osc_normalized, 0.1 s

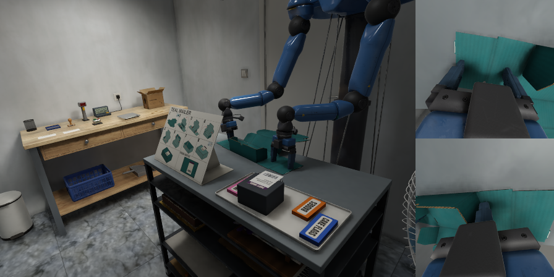R 537 -225 26, 3 32 -95, 11 -94 -32, 0. L 467 103 16, 9 1 -100, 10 -99 0, 90. Base. Camera 1144 865 500, -37 -87 -33, -90 42 -9

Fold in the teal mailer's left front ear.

[0.006, 0.076, 0.002, 0.006, -0.046, -0.002, 1.00, 0.000, 0.000, 0.000, 0.000, 0.000, 0.000, -0.90, 0.000, 0.000, 0.000]
